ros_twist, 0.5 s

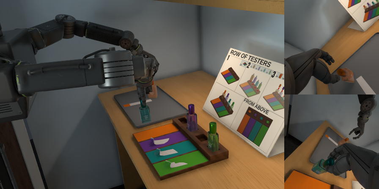R 496 135 133, 2 -1 -100, 5 100 0, 16, tips 13 25 104, 20 55 105, 5 53 105, -8 34 48, -18 35 43. L 596 441 151, 0 0 -100, -100 -10 0, 39, tips 13 -14 104, 20 -65 105, 5 -66 106, -8 -33 56, -18 -33 50. Base. Camera 344 -901 604, 13 91 -39, 97 -19 -12

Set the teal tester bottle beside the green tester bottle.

right_twist: {linear: {x: 0.015, y: -0.016, z: 0.176}, angular: {x: 0.00, y: 0.00, z: -0.16}}
right_gripper: {position: 0.001}
right_thumb: {thumb_x: 0.000, thumb_y: 0.000, thumb_z: 0.000}
right_index: {index_x: 0.000, index_y: 0.000, index_z: 0.000}
right_middle: {middle_x: 0.000, middle_y: 0.000, middle_z: 0.000}
right_ring: {ring_x: -0.002, ring_y: 0.002, ring_z: -0.002}
right_little: {little_x: 0.000, little_y: 0.000, little_z: 0.000}
left_twist: {linear: {x: 0.000, y: 0.000, z: 0.000}, angular: {x: 0.00, y: 0.00, z: 0.00}}
left_gripper: {position: 0.039}
left_thumb: {thumb_x: 0.000, thumb_y: 0.000, thumb_z: 0.000}
left_index: {index_x: 0.000, index_y: 0.000, index_z: 0.000}
left_middle: {middle_x: 0.000, middle_y: 0.000, middle_z: 0.000}
left_ring: {ring_x: 0.000, ring_y: 0.000, ring_z: 0.000}
left_little: {little_x: 0.000, little_y: 0.000, little_z: 0.000}
cmd_vel: {linear: {x: 0.000, y: 0.000}, angular: {z: 0.000}}
